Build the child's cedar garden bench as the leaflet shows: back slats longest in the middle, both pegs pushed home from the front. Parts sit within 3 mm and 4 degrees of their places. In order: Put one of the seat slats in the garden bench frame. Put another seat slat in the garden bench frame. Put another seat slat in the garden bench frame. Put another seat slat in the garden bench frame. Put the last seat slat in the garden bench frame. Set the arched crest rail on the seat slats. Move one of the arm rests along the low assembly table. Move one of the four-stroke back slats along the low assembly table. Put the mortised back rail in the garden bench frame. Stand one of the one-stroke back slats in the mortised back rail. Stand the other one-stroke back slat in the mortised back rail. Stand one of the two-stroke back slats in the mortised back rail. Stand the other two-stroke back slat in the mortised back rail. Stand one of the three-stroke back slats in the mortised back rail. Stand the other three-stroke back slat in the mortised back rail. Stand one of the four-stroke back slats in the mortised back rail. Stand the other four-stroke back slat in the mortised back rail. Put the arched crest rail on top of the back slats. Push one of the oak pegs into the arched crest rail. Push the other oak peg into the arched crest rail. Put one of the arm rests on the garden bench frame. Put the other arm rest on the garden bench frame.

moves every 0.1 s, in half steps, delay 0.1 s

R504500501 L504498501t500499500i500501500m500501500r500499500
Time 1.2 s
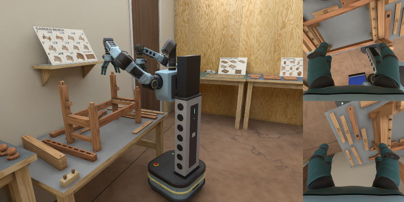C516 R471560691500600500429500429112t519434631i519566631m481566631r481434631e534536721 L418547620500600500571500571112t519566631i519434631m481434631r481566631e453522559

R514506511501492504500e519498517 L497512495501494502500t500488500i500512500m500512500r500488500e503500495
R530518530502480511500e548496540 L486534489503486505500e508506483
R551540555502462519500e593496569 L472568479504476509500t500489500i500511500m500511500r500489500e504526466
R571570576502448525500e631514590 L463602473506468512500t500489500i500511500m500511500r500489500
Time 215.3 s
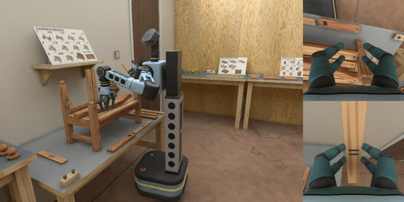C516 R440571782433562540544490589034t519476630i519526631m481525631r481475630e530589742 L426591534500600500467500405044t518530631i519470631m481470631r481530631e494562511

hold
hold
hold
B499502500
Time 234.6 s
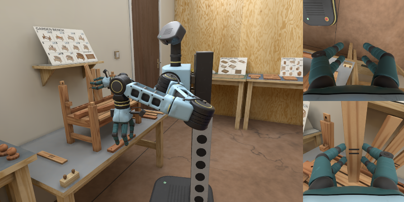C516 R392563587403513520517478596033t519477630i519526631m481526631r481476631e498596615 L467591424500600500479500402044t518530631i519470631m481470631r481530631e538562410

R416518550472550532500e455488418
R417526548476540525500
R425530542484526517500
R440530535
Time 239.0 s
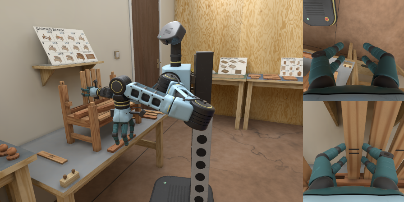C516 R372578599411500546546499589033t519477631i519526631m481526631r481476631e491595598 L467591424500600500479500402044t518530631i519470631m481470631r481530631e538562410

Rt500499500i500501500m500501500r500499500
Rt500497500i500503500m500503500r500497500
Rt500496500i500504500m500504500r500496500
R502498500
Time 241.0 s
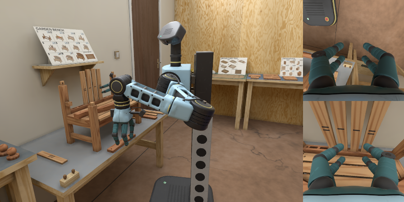C516 R408578612417537541541493591044t519471631i519530631m481531631r481470631e509605612 L467591424500600500479500402044t518530631i519470631m481470631r481530631e538562410

R589496566476488462500
R563498546482492471500
R539498527
hold
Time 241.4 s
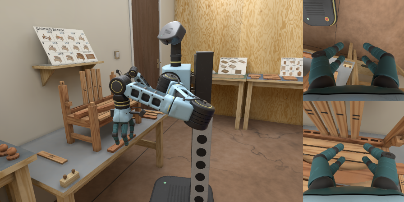C516 R422578623424559529534497594044t519471631i519530631m481531631r481470631e512604618 L467591424500600500479500402044t518530631i519470631m481470631r481530631e538562410

hold
hold
hold
B501500498
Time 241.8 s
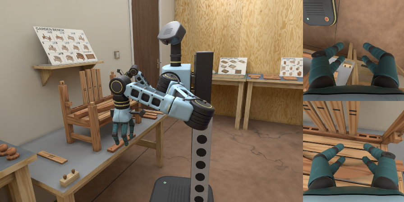C516 R424578624427562527533498594044t519471631i519530631m481531631r481470631e511603618 L467591424500600500479500402044t518530631i519470631m481470631r481530631e538562410

B506501489
B514502475
B522503460
B530504447
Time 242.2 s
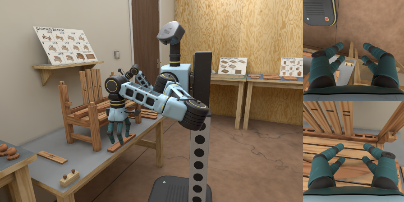C516 R426577629428562531537498593044t519471631i519530631m481531631r481470631e512603620 L460591428500600500475500403044t518530631i519470631m481470631r481530631e531562410

B536505436
B540505428
B542504423
B543504422
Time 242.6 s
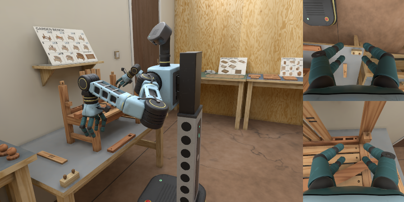C516 R431578651435562543554498584044t519471631i519530631m481531631r481470631e514603625 L427591447500600500457500410044t518530631i519470631m481470631r481530631e498562416

B542504424
B539504430
B534504438
B528504449
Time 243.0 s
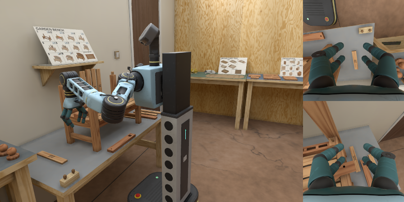C516 R443578675445562556570498571044t519471631i519530631m481531631r481470631e519603632 L396591476500600500439500421044t518530631i519470631m481470631r481530631e458562431

B520503462
B512502478
hold
hold
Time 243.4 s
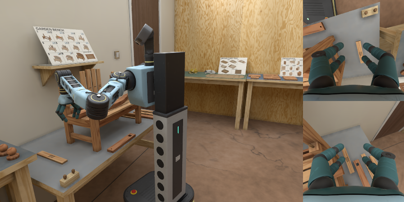C516 R450578685451562561577498564044t519471631i519530631m481531631r481470631e522603635 L385591491500600500432500427044t518530631i519470631m481470631r481530631e439562442

hold
hold
hold
R510516511495496495500t500496500i500503500m500503500r500496500
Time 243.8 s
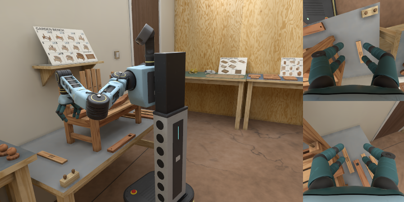C516 R450578684451562561577498564044t519471631i519530631m481531631r481470631e522603635 L385591491500600500432500427044t518530631i519470631m481470631r481530631e438562443

R523532518490492489500
R534552529483490484500
R543568537478486479500
R552586549471482473500
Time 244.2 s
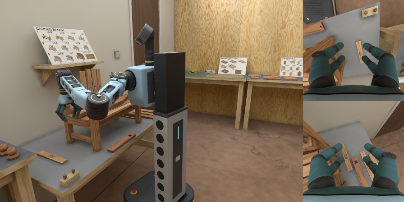C516 R453583687452568555574497567050t519467631i519533631m481533631r481467631e524603635 L385591491500600500432500427044t518530631i519470631m481470631r481530631e438562443

R563602558466480468500
R571614564463478463500
R579620568464476461500
R583622567464476461500
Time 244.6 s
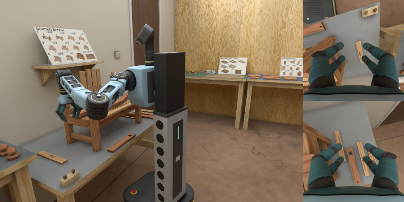C516 R462599696460584537566497575050t519467631i519533631m481533631r481467631e528602637 L385591491500600500432500427044t518530631i519470631m481470631r481530631e438562443

R586622565464476461500
R592618562468478462500
R597614561470480460500
R602612556476482462500
